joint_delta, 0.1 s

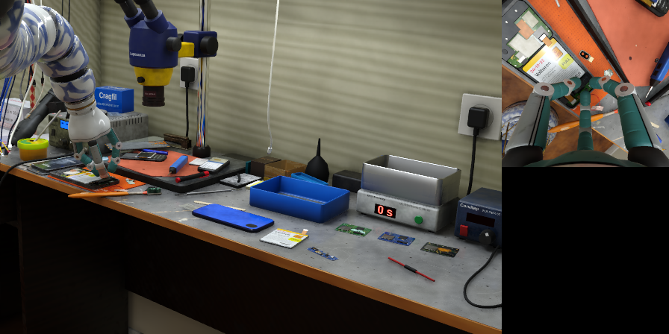R joints -5 14 -24 11 -47 -27 107, 762 238 33, 36 0 -93, 33 -94 13, 16, tips 0 -16 147, 14 8 146, -14 8 147. Torso joints 647. Camera -136 -843 421, 77 59 -26, 61 -79 4

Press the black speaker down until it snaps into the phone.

R527486488511509509434490t500504500i497499500m504498500
